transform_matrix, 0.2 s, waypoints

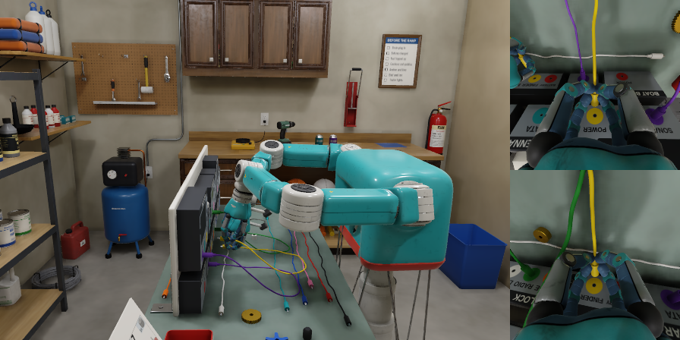R 510 -84 41, 25 -18 -95, 69 72 5, 10, tips 0 -9 122, 9 0 122, 0 14 123, -15 0 123. L 512 94 150, 25 -2 -97, -67 71 -19, 9, tips 0 8 121, 8 0 122, 0 -15 123, -14 0 123. Base. Camera 488 1165 626, -4 -97 -24, -100 4 2
right matrix: -0.674 0.694 0.253 0.510 0.672 0.718 -0.180 -0.084 -0.306 0.049 -0.951 0.041; gripper: 0.010; thumb: 0.000 -0.009 0.122; index: 0.009 0.000 0.122; middle: 0.000 0.014 0.123; ring: -0.015 0.000 0.123
left matrix: -0.694 -0.675 0.252 0.512 -0.700 0.714 -0.015 0.094 -0.170 -0.187 -0.968 0.150; gripper: 0.009; thumb: 0.000 0.008 0.121; index: 0.008 0.000 0.122; middle: 0.000 -0.015 0.123; ring: -0.014 0.000 0.123
base: 0.000 0.000 0.000

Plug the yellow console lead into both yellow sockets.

right matrix: -0.674 0.694 0.253 0.515 0.672 0.718 -0.180 -0.084 -0.306 0.049 -0.951 0.042; gripper: 0.000; thumb: 0.000 0.002 0.116; index: -0.007 0.000 0.112; middle: 0.000 -0.005 0.112; ring: 0.003 0.000 0.113
left matrix: -0.688 -0.681 0.252 0.517 -0.706 0.708 -0.013 0.093 -0.169 -0.187 -0.968 0.152; gripper: 0.000; thumb: 0.000 -0.006 0.112; index: -0.015 0.000 0.105; middle: 0.000 0.011 0.107; ring: 0.013 0.000 0.106
base: 0.000 0.000 -0.001
